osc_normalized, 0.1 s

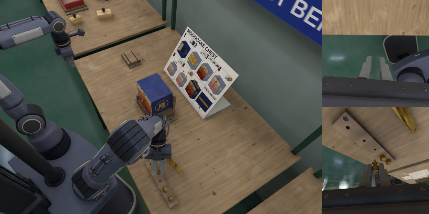R 271 -348 81, -46 -44 -77, 63 -77 6, 14. L 363 269 260, 0 0 -100, -42 -91 0, 16. Base. Camera 27 -556 1023, 44 36 -82, 64 -77 0

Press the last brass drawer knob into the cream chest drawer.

[0.056, 0.097, 0.034, -0.014, -0.103, -0.022, 0.99, 0.000, 0.000, 0.000, 0.000, 0.000, 0.000, 0.71, 0.000, 0.000, 0.000]
